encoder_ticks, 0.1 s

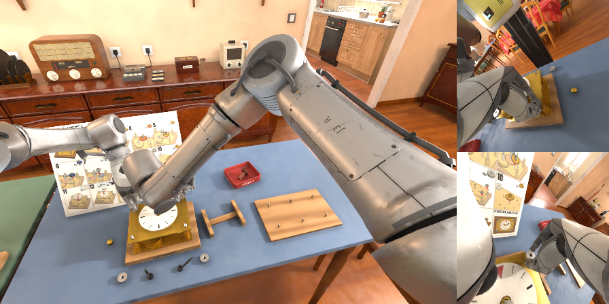R joints 103 22 -116 102 72 -78 152, 641 -16 99, 2 -1 -100, 70 -72 3, 9, tips 15 32 134, 17 65 135, 7 48 68, -11 47 60. L joints 90 29 -126 45 -22 91 30, 642 129 99, -3 -2 -100, 95 30 -4, 8, tips 16 -33 134, 17 -67 135, 7 -48 68, -12 -47 60. Torso joints 726. Base. Camera 141 -23 638, 76 -23 -61, -28 -96 0
3220,2297,724,3214,2867,1163,3778,9,15,32,134,17,65,135,7,48,68,-11,47,60,3074,2373,615,2559,1794,3084,2393,8,16,-33,134,17,-67,135,7,-48,68,-12,-47,60,726,0,0,2048

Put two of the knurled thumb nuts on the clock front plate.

3216,2272,740,3174,2938,1119,3816,0,17,50,128,19,50,130,7,48,68,-11,47,60,3079,2344,601,2529,1766,3123,2328,0,17,-49,129,19,-51,130,7,-48,68,-12,-47,60,727,0,0,2048
